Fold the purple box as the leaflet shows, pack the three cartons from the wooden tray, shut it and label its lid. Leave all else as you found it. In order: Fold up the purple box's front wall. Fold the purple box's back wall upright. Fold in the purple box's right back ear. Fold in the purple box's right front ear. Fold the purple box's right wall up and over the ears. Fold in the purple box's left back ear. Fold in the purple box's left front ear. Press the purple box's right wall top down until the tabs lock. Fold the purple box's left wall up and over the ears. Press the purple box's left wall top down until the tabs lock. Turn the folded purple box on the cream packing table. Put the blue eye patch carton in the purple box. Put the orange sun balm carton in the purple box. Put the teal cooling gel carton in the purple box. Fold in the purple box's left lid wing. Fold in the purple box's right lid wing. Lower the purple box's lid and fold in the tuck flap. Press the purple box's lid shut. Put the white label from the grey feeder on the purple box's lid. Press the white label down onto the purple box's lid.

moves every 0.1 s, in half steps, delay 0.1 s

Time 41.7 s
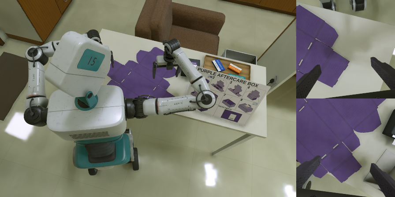C564 R538749409500600500599500511128e576700346 L438767436500600500401500489128e369705407

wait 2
L502502505503502499500
L507504512506506496500
L512506521512510494500
L517506530517514493500
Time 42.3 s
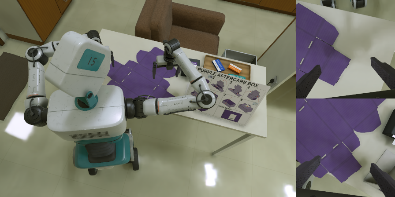C564 R538749409500600500599500511128e576700346 L440767438502600505400503494128e369706407

L521504539520518490500
L529502545526524488500
L536498551532528489500
L540492555537532489500
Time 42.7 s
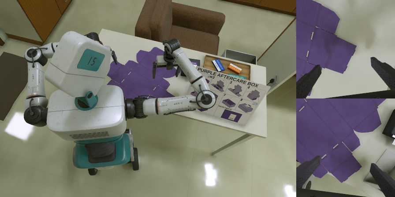C564 R538749409500600500599500511128e576700346 L446768448513597523401510513128e367708407

L547484558542538487500
L551472560547542485500
L554458557551542482500
L556446549552542481500
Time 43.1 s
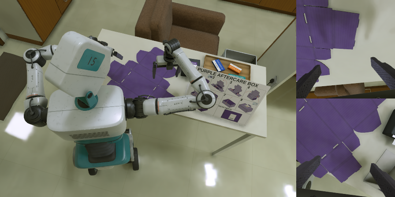C564 R538749409500600500599500511128e576700346 L457762461534581547412510546128e363711406

L552436540552540481500
L544426533552538479500
L537420520552538479500
L530412506552538479500e456514485
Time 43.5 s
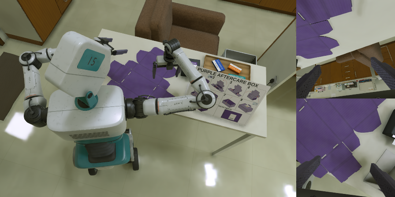C564 R538749409500600500599500511128e576700346 L467746468561552560431497572128e355716404

L525408490554538480500e455510483
L518408471558540481500e456512481
L510412452560542482500
L504418431559544484500
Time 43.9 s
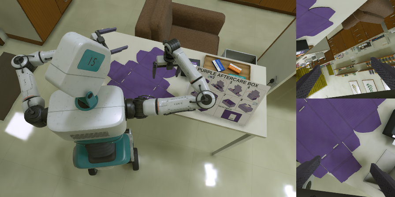C564 R538750409500600500599500511128e576700346 L471726462583517553454470583128e345718400

L498428412560544487500
L489440395562544488500
L480454380562546490500
Re502500501 L471470366563548493500e459514469
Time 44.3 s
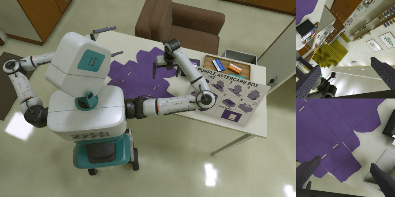C564 R538749409500600500599500511128e576700346 L469712440597491523477435572128e335720394

L463488360565548494500e465514472
Re500498500 L459506360572546499500e467504473
L454520371584546505500e475490479
L453538395594542512500e485478486
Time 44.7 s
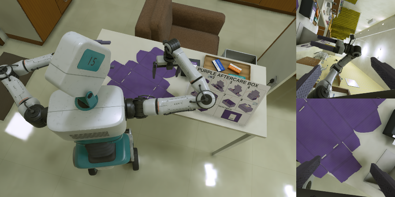C564 R538749409500600500599500511128e576700347 L460713409598491482496404529128e327721387

L455556432598536518500e495470493
L456562467596532522500
L453566495590530526500
L447566517582528528500
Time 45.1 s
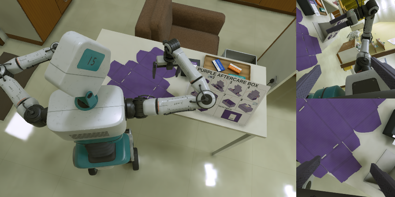C564 R538749409500600500599500511128e576700347 L450726400589528464511411456128e326714385

L442562532575526529500
L437554543569524531500
L434544550561520534500
L432534554553518532500e503472495
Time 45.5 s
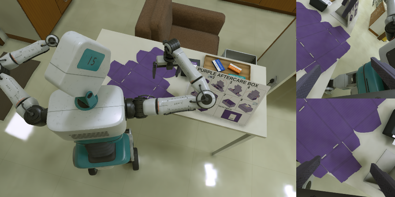C564 R538749409500600500599500511128e576700347 L436738409571565475516450415128e326705384

L431526555547516532500e501478494
L434518555541512531500e501478494
L441508549533510527500e503478495
L446502543528508525500e503480495
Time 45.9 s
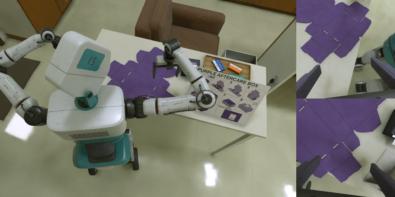C564 R538749409500600500599500511128e576700347 L421742421552585492514483402128e326701382

L453500537523506522500e502486496
L464496529516504517500
L473496520512502512500
L482498514509502509500
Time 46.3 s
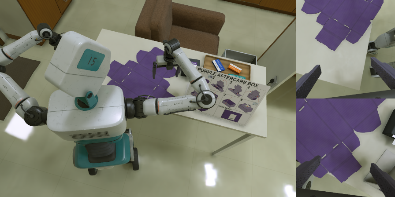C564 R538749409500600500599500511128e576700347 L412742427540591503512498401128e326698382

L492500507
hold
L500500500
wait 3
R499500502
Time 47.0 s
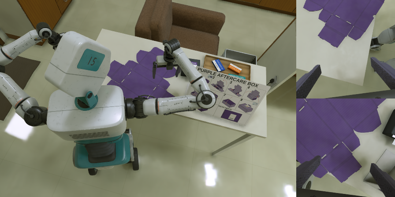C564 R538749409500600500599500511128e576700347 L411742428539592504511500401128e327698381

R496500505503502504500
R492502507504504506500
R490502511505506509500
R487502514506508510500e504518500
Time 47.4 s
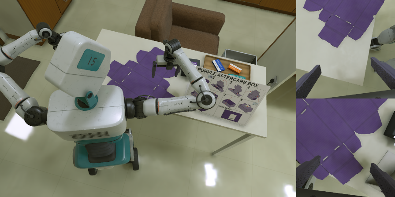C564 R537750410496600502600504508128e577701346 L411742428539592504511500401128e327698381

R483500516507508512500e505526503
R479500521508508515500e505526504
R475498524508510515500e505528507
R471496528509510518500e504526511
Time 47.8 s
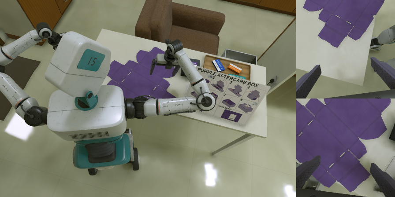C564 R532750415485599509599515502128e578707347 L411742428539592504511500401128e327698381

R466494533510508520500e504528511
R461492535510508520500e504530515
R457488535510508520500e503530521
R453482537509508522500e502528528
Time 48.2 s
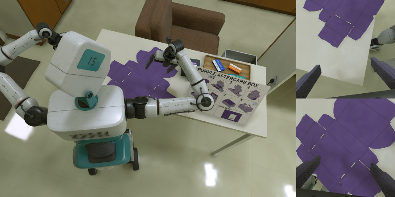C564 R524748422471594518595530497128e579714351 L411742428539592504511500401128e327698381

R448476539509508522500
R443472539509506522500
R439468539508504520500e494516539
R438464537508504520500e493508543 Le499496497
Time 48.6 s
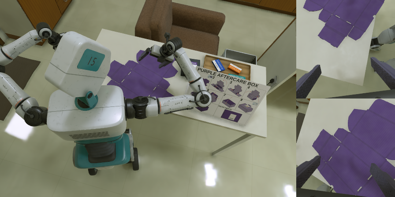C564 R511742431457587525589545495128e578719360 L411742428539592504511500401128e327697381

R436460536508504520500e490498539 Le503498499
R433454532507502517500e487494540
R435450529508502515500e486486542
R437452525507502512500e486480538 Le499506502
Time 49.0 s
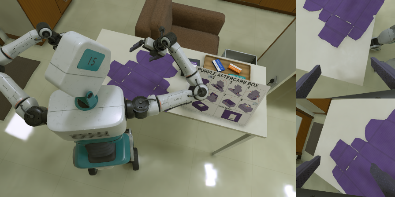C564 R496732438447579530582557496128e575718369 L411742428539592504511500401128e327697381

R439452521506502510500e485472535
R440448518507502508500e484468532
R445450513507502508500e485466526
R450452511506504505500e485462522
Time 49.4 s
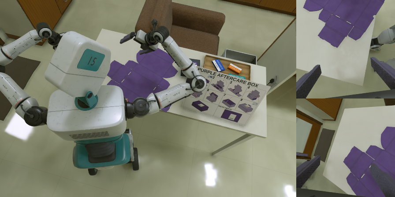C564 R483721442443574535578562497128e571710377 L411742428539592504511500401128e327698382

R453454510506504505500e483454516
R458456509507504503500e482456514
R463460507508504502500e485458508
R469464505506506501500e486456502
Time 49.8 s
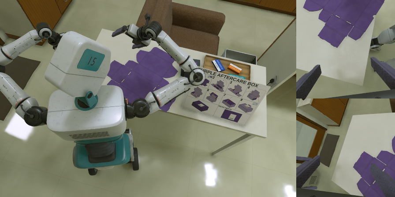C564 R474711444443571541577564498128e567700380 L411742428539592504511500401128e327698382

R476466504506506501500e487462500
R480468506506506501500e487466498
R482474505504506500500e489466495
R486476502504506500500e490470493
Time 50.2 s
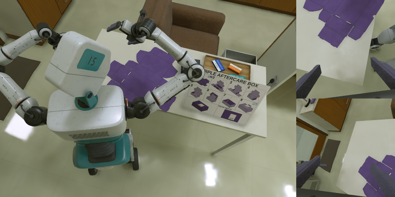C564 R469704445445569546577564496128e564692380 L411742428539592504511500401128e327698382

R490480502504504500500e492478494
R492484503504504502500e494482495
R495488502e495486496
R497492501502502501500e497490496
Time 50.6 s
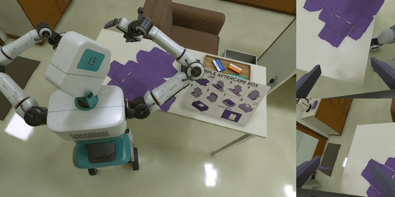C564 R467701445446568549576564495128e563688379 L411742428539592504511500401128e327698382

hold
hold
hold
R500504500 L500504500
R500516500e498516499 L500516500e500518500
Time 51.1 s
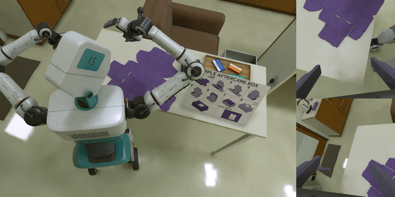C564 R467701445446568550576564495128e563687379 L411742428539592504511500401128e326698382

R500532500e497532501 L500532500e500534500
R500542500e499542502 L500542500e500542500
R500544500e500542500 L500544500e500542500
R500538500e498540499 L500538500e500540500
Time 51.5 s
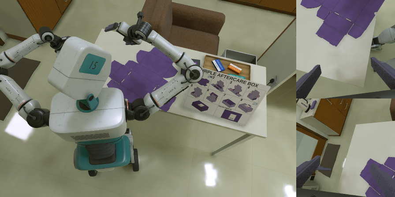C564 R467710445446568550576564495128e563696378 L411751428539592504511500401128e326707382

R500524500e497528501 L500524500e500528500
hold
hold
hold
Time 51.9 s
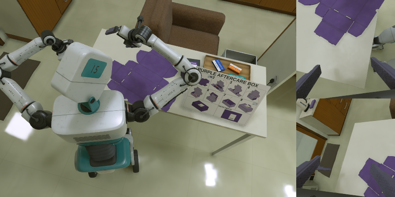C564 R467712445446568550576564495128e563699379 L411754428539592504511500401128e327710381

R500502500 B500500497
B500500491
B500500484
B500500477
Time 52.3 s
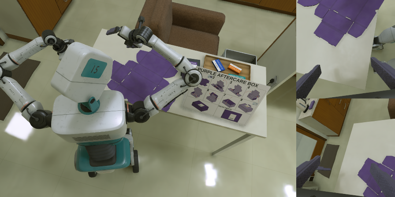C564 R470712445447568551576564493128e564699375 L414754429539592503508500400128e328710385

L502500501 B500500471
B500500464
B500500457
R503500499 B500500451
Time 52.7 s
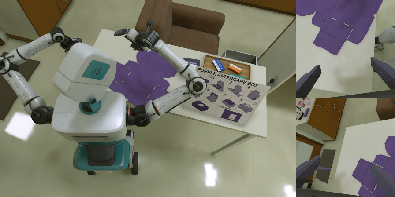C564 R483712441453568557575564485128e569699362 L425754432539592499497500400128e335710397

B500500446
B500500441
B500500436
B500500432
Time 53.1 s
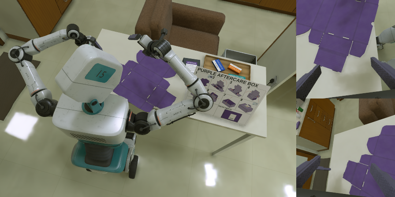C564 R503712432464568564571564472128e573699338 L445754433538592492479500402128e350710415

L503500499 B500500428
B500500425
B500500423
B500500421
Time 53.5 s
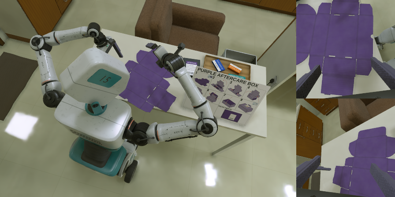C564 R526713415480568571562565456128e573699308 L470754429535592483457500410128e374710434

R501500498 B500500419
B500500418
B500500418
B500500419
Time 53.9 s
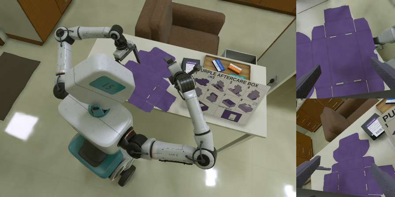C564 R546712390499568574549565442128e564700275 L495754419530592475436500423128e403710448

B500500420
B500500422
B500500424
B500500427
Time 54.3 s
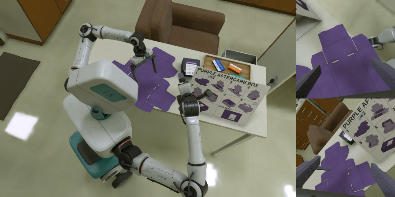C564 R559713363517568572534565431128e548700247 L517754403523592468419500441128e434710454

B500500431
R499500502 B500500435
L499500502 B500500439
B500500444
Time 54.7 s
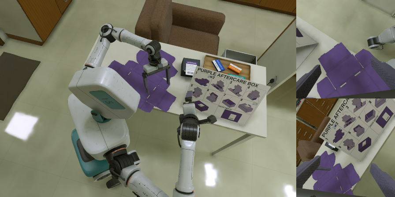C564 R564712339531568567519565426128e530700227 L531754387516592465409500459128e461710453

B500500450
B500500456
B500500462
B500500468
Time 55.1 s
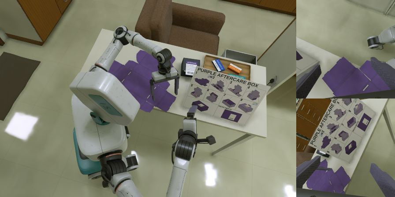C564 R565712322540568562508565424128e515700216 L539754374511592463404500472128e479710449

R501500503 B500500475
L499500502 B500500482
B500500489
L499500502
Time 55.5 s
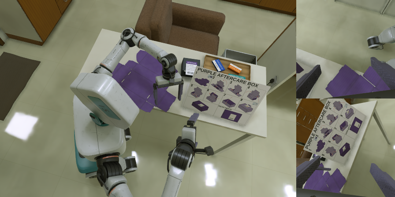C564 R565712315544568559504564424128e509699212 L541754368508592462402500478128e486710447

hold
hold
hold
hold
B497500503
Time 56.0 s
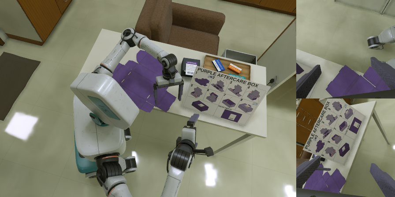C564 R565712315544568559504564424128e509699212 L541754368508592462402500478128e486710447

B488500514
B474499528
R495498502 L495498502 B462499542
B452498553
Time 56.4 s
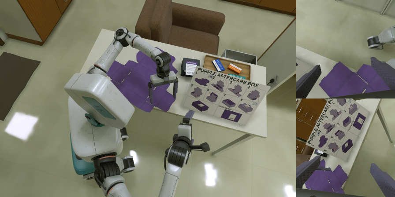C564 R555713322539568563510564424128e508699215 L528754373511592463404500471128e466710448

R499498502 B445497561
B440496566
R498498499 L498498499 B439496567
B442497564
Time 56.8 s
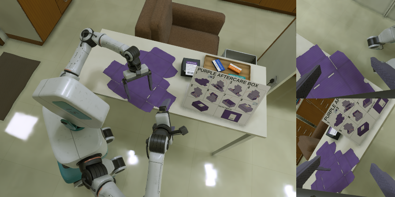C564 R529712337526568569525564428128e504699222 L491754381519592466412500452128e416710442

B448497559
B455497550
R503502499 B466498538
B478499525
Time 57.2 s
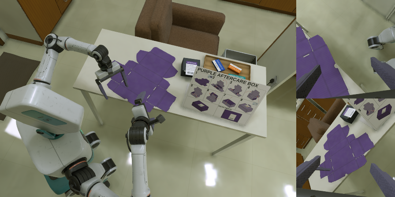C564 R506712344515568572536564432128e500699227 L462754382524592469421500439128e379710430

R504502500 B492500512
L504502500 B507501510
B522501523
B536501541
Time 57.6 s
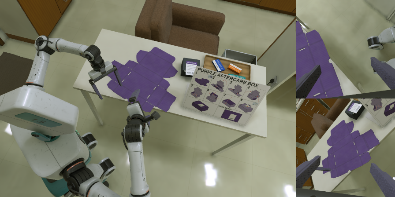C564 R505712350511567573539565435128e505699234 L460754386526592471424500435128e374710431

B546502554
R502502505 L500502504 B550503559
B547503557
R497500501 B539502548
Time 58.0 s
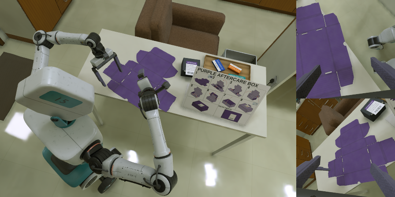C564 R511713385498568573550564442128e530699270 L459754413530592475437500423128e367710440

B526501532
R498498495 L500498496 B511500514
R500496491
L500498496
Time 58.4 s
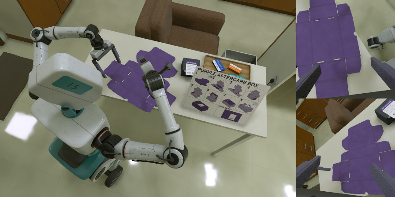C564 R511712396494568573553564445128e537699283 L458754421532592477441500419128e364710443

hold
hold
hold
R500500500
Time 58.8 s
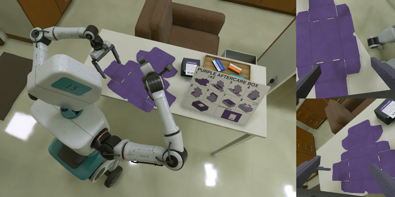C564 R511712396494568573553564445128e537699282 L458754421531592477441500419128e364710443

hold
hold
hold
R489520495496512505500 L522512504497500496460
R477542489491526509500 L551524509496500494460
